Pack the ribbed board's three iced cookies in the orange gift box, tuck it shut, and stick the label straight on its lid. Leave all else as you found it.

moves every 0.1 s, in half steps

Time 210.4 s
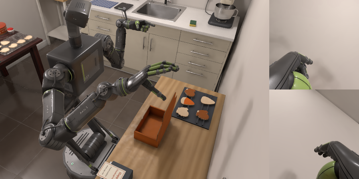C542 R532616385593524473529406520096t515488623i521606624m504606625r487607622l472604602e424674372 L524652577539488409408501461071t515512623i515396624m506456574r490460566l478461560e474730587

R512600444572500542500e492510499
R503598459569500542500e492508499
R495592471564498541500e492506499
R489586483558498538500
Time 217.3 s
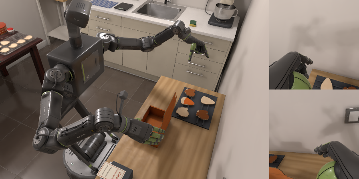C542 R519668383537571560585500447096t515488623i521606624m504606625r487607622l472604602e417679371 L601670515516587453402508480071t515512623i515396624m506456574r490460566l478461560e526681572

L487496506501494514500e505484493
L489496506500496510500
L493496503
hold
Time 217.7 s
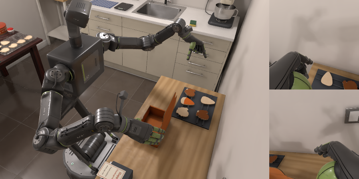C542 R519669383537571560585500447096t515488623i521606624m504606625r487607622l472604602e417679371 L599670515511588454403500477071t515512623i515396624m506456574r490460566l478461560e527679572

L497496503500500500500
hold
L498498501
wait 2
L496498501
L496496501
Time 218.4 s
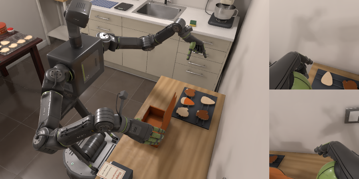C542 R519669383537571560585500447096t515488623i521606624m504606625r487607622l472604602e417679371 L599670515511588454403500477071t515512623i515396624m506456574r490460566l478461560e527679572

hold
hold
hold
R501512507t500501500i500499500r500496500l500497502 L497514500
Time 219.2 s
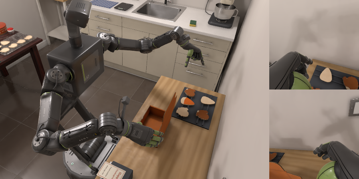C542 R522681388537571560585500448082t515499625i521594626m504597625r488595622l472597606e415683372 L598684514511588454403500477070t515511623i515396624m506456574r490460566l478461560e524686574

R510568528t500511500i500489500m500488500r500489500l501494503 L492592491i500499500
R508552522t500509500i500490500m500488500r500488500l501489503 L492596491e477542516
R504532515t500511500i500488500m500488500r500488500l500487501 L492592491t500499501e478538515
R501516507t500504500i500499500m500499500r500496500l500494501 L492594491e478540510
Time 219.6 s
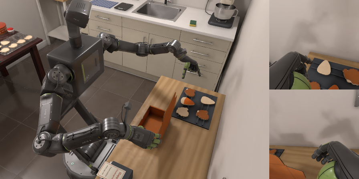C542 R523691392537571560585500448054t515512625i521580626m504582625r488580622l473582609e414689373 L597706512511588454403500477070t515511623i515396624m506456574r490460566l478461560e519696578

Rt501514498i500495499m500498499r500498500l500497500 L492594491i500501500
Rt500502500i500497500m500495500r500498500l500498500 L491590489
Rt500501500m500495500 L492578491
Rm500496500 L493558495503500500500
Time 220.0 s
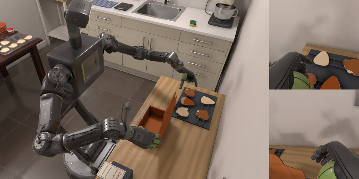C542 R523691392537571560585500448047t515517624i521578625m504579625r488579622l473581609e414689373 L595723509511588454403500477069t515510624i515397624m506456574r490460566l478461560e514704579

Rt500511498i500494499 L496538498
Rt499500500i500499500 L497516500500498500500
Rt500498500i500501500 L497504500
hold
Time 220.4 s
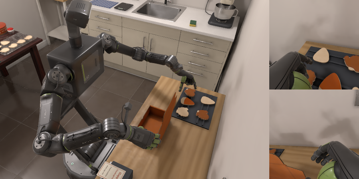C542 R523691392537571560585500448044t515518624i521576625m504578625r488578622l473580609e414689373 L595728509511588455403500476069t515510624i515397624m506456574r490460566l478461560e513706579

hold
Rt500499500
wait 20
L497512493t500499500
L495528484500498500500
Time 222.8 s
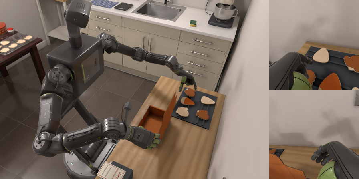C542 R523691392537571560585500448046t515517624i521577625m504578625r488578622l473580609e414689373 L595729508511588455403500476069t515510624i515397624m506456574r490460566l478461560e513707578

L490544475500496500500
L491552469
L493552469500496500500
L497546474t500494500i500508501
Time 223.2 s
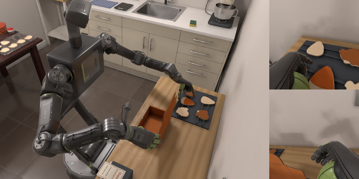C542 R523691392537571560585500448046t515517624i521577625m504578625r488578622l473580609e414689373 L593741502512589455403499474067t515509624i515397624m506456574r490460566l478461560e511712573

L501536482t500493500i500509501
L501526489t500493501i500508501
L499514493t500493500i500506500
Lt500494500i500506500e502496499
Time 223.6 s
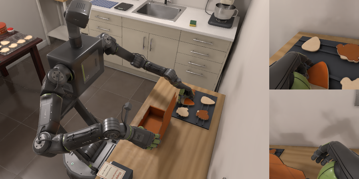C542 R523691392537571560585500448046t515517624i521577625m504578625r488578622l473580609e414689373 L594747499512589455404499473055t515501624i515406625m506456574r490460566l478461560e511715570

Li500505500
Lt500497501
Lt500493501i500507501m500500497r500500497l500500498
Ll501500497
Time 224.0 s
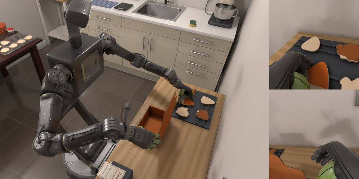C542 R523691392537571560585500448046t515517624i521577625m504578625r488578622l473580609e414689373 L594747499512588455404500473052t515499624i515409625m506456574r490460566l478461559e511714570

Lt500491500i500508500m500500497r500500497
Li500508500m500500497r500500497l501499498
Lm500500497r500500497l500500498
L500496503m500500497r500500497l500500498
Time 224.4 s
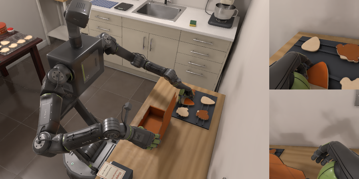C542 R523691392537571560585500448046t515517624i521577625m504578625r488578622l473580609e414689373 L594747499512588455404500473050t515498624i515410625m506456569r490460561l479460555e511714570

hold
Lm500500497r500499498l500499498
hold
hold
L496482501m500499498r499499499l500499499
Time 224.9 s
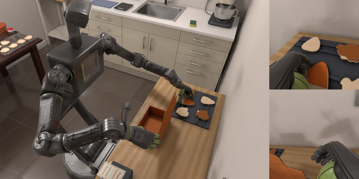C542 R523691392537571560585500448046t515517624i521577625m504578625r488578622l473580609e414689373 L594746499512589455404499473050t515497624i515410625m506456565r490459559l479459553e511714570

L493462501
L477446500499502498500
L456438499500504500500r500499499
L432442498500506500500
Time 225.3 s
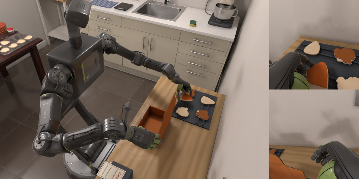C542 R523691392537571560585500448046t515517624i521577625m504578625r488578622l473580609e414689373 L587735499512588455403500475050t515497624i515410625m506455564r490458558l478458552e511712573

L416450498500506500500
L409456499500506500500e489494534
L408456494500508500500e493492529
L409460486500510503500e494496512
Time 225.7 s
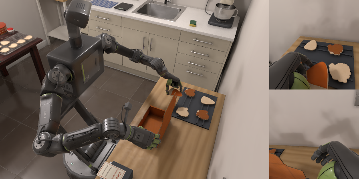C542 R523691392537571560585500448046t515517624i521577625m504578625r488578622l473580609e414689373 L568725498510588454402501480050t515497624i515410625m506455564r490458557l478458552e508711580

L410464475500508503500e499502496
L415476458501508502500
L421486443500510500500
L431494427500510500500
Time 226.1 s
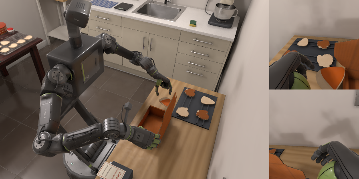C542 R523692392537571560585500448046t515517624i521577625m504578625r488578622l473580609e414689374 L550721488507588454401500486041t515492625i515416625m506455564r490458557l478458552e509713576

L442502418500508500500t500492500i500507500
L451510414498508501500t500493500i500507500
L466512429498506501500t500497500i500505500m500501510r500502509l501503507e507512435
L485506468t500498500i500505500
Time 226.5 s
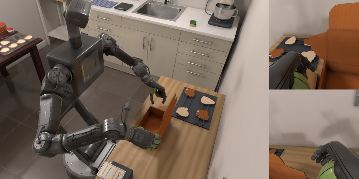C542 R523692392537571560585500448046t515517624i521577625m504578625r488578622l473580609e414689374 L541723472504588453400500491031t515485625i515423625m506456566r490459559l479459554e511718560

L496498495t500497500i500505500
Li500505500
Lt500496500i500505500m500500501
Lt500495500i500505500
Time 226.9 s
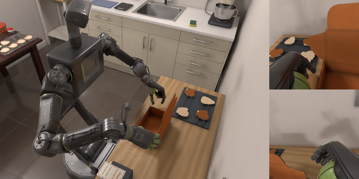C542 R523691392537571560585500448046t515517624i521577625m504578625r488578622l473580609e414689373 L541723471504588453400500491024t515482625i515429626m506457574r490460566l479461559e511718559

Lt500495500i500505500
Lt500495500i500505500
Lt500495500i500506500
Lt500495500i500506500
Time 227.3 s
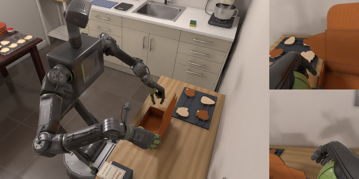C542 R523691392537570560585500448046t515517624i521577625m504578625r488578622l473580609e414689373 L541723471504588453400500491015t515476625i515435626m506457574r490460566l479461559e511718559

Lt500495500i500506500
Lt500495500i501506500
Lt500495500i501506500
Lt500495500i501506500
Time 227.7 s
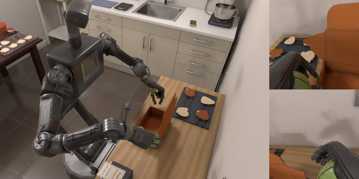C542 R523692392537571560585500448046t515517624i521577625m504578625r488578622l473580609e414689373 L541723471504588453400500491005t515470625i516443626m506457574r490460566l479461559e511718559

Lt499495500i500506500
Lt499494500i500506500
Lt500494500
L501500504502502499500t500506500i499491500
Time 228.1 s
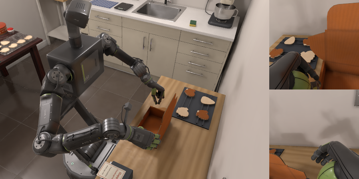C542 R523692392537570560585500448046t515517624i521577625m504578625r488578622l473580609e414689373 L541723471504588453400500491000t515463625i517449625m506457574r490460566l479461559e511718559

L507502512507508499500t500520500i498478500
L516506523510514500500t500531500i498464500
L524512530514518499500t500536499i498460499
L525518531517522499500t501527499i500470499
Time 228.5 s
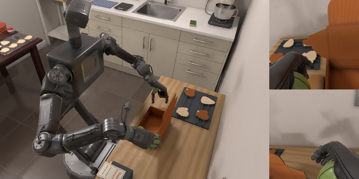C542 R523691392537570560585500448046t515517624i521577625m504578625r488578622l473580609e414689373 L545725476500592462400501503053t515499625i514406626m506456574r490460566l479461559e512715564

L523520528517524499500t500518498i501482498
L519524523517522499500t500509498
L517526517517520499500t500504499
L514526514516518497500
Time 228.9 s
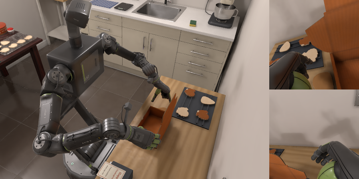C542 R523691392537571560585500448046t515517624i521577625m504578625r488578622l473580609e414689373 L549731481495597475402500519071t515512623i515396624m506456574r490460566l479461559e513712569

L509524511512514498500
L506518508507510499500
L502508506
hold
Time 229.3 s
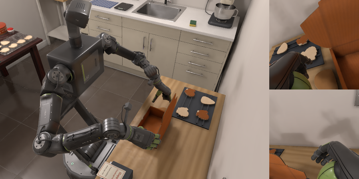C542 R523691392537571560585500448046t515517624i521577625m504578625r488578622l473580609e414689373 L551735482494598480403500526071t515512623i515396624m506456574r490460566l479461559e513711571

hold
L496512498500502500500
L496526495
L495536494500502500500
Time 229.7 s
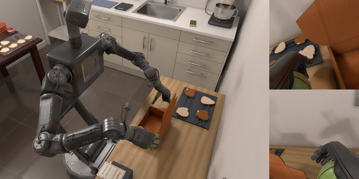C542 R523691392537571560585500448046t515517624i521577625m504578625r488578622l473580609e414689373 L550739481494598480404500527071t515512623i515396624m506456574r490460566l479461559e512712571

L495540491
L497538493
L495534494e493508498
L496528495
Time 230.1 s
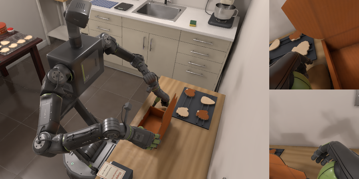C542 R523691392537571560585500448046t515517624i521577625m504578625r488578622l473580609e414689373 L549747479494598480404500527071t515512623i515396624m506456574r490460566l479461559e510715570

L497522497
L497512500
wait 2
Li500498499
Li500497499
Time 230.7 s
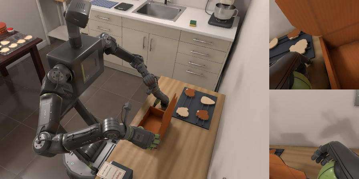C542 R523691392537571560585500448046t515517624i521577625m504578625r488578622l473580609e414689373 L549750479494598480404500527071t515512623i515396624m506456574r490460566l479461559e509716570

hold
Lt500495501i500505501
L498494501i500504501
Lt500493501i500505501
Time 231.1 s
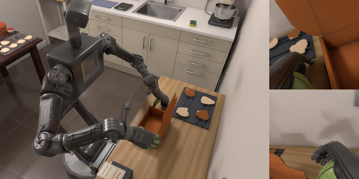C542 R523691392537571560585500448046t515517624i521577625m504578625r488578622l473580609e414689373 L549750479494598480404500527066t515508624i515399625m506456574r490460566l479461559e509716570

Lt500493500i500507500
Lt500494500
Lt500497501i500503501
Lt500492502i500507502m500500498r500499498l500499498
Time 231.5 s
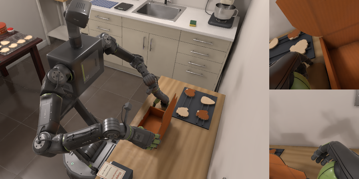C542 R523691392537571560585500448046t515517624i521577625m504578625r488578622l473580609e414689373 L549749479494598480404500527061t515505624i515401625m506456574r490460566l479461559e509716570

Li500508502m500500497r500500497l501500497
Lt500491501i500509501m500500497r500500497l501500497
Rt500499500i500502500m500499500 Lm500500497r500500497l501500497
Rt500493501i499509501m500490497r500494498l500498500 Lm500500497r500500497
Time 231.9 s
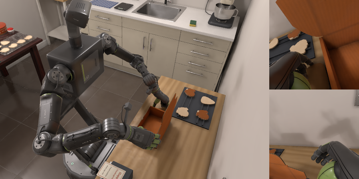C542 R523691392537571560585500448046t515517624i521577625m504578625r488578622l473580609e414689373 L549749479494598480404500527059t515504624i515403625m506456571r490460562l479461556e509716570

Rt500483501i497518501m501472479r501477488l502483497 Lm500500497r500500497l500500498
Rt500477500i495520500m501471463r502466468l506464482
Rt500479498i495518497m501480459r502472454l506462460 Lm500500497r500499498l500499498
Ri498510497m500493476r501486463l503479457
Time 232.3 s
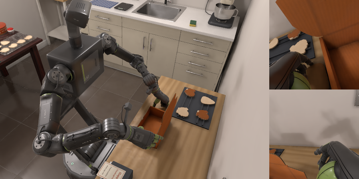C542 R523691392537571560585500448065t515493625i516601625m505546588r489543589l478543589e414689373 L549749479494598480404500527059t515504624i515403625m506456567r490460560l479461554e509716570

Ri499505498m501498491r501497481l501495474
Rm501499494l500501489 Lm500499498r500499499l500499499
Rr500500498l500501497
R493498508506502501500i500503499r500500498l500501497 L500488503
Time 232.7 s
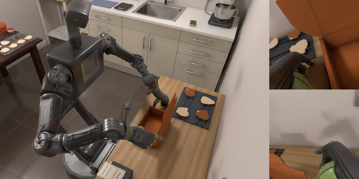C542 R523691392537571560585500448070t515488623i515603625m506543575r490540569l479538561e414689373 L549749479494598480404500527059t515504624i515403625m506455565r490459558l479459552e509716570

R483500514514504502500m500500499r500500498 L502472506497502500500
R474502518522504502500t500501500i500501499r500500498 L502456509
R466502525531506503500r500500498 L500442510496502501500
R464504529534508504500 L501436507493502503500
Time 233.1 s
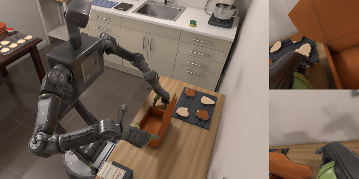C542 R519692396538561570583510445068t515489623i516601625m506543574r490540567l478539560e408690373 L550741480494597478404500528059t515504624i515403625m506455564r490458558l478459552e511713571

R464506529534508504500 L499432506488504504500
R467508529535508505500t500501501i500503499 L494436499481506505500
R473506530535508505500 L487444490474508506500
R477508532535508502500 L481452482469510507500
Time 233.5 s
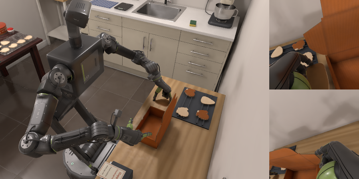C542 R512693402541542581579528445067t515489624i516600626m506543574r490540566l478539560e399690374 L548727479489593465405501532059t515504624i515403625m506455564r490458558l478459552e512710574

R482510532535508502500 L478458479468510508500e493500516
R488512533534506504500 L477462478466510509500
R494512533534506504500 L478466476466510509500
R499514534535508505500i500502499 L479468473468510508500
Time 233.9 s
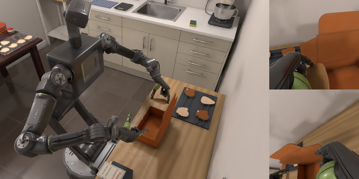C542 R509695409545520587575544450066t515490624i516600625m506543574r490540566l478539560e394692375 L543719473480581445408503539059t515504624i515403625m506455564r490458558l478459552e510711577

R503514536535508505500 L477468472468512508500
R508516535534508504500 L476472470466512509500
R512516537534508504500 L478474469465510508500
R514516537534508504500 L477478468465510508500
